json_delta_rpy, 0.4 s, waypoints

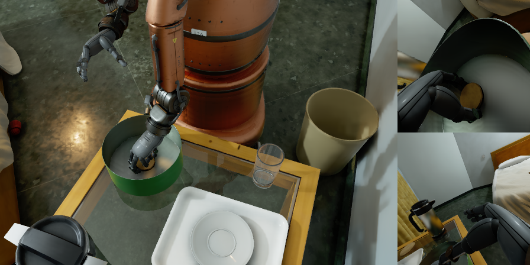R 449 -60 705, 53 79 -31, 83 -55 2, 81, tips 13 -10 103, 18 89 104, 3 90 105, -11 90 102. L 509 77 476, 0 0 -100, -98 20 0, 51, tips 13 -8 105, 20 -73 105, 5 -72 105, -8 -35 50. Camera 844 469 1247, -51 -33 -79, -53 85 -1

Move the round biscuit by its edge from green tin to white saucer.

{"right": {"position": {"x": 0.0, "y": -0.1, "z": 0.0}}, "left": {"position": {"x": 0.0, "y": 0.0, "z": 8.2}, "grip": 0.43, "thumb": {"thumb_x": 0.5, "thumb_y": -4.5, "thumb_z": 0.0}, "index": {"index_x": 0.0, "index_y": 3.0, "index_z": 0.0}, "middle": {"middle_x": 0.0, "middle_y": 1.8, "middle_z": -0.1}, "ring": {"ring_x": 0.0, "ring_y": 0.0, "ring_z": -0.1}}}
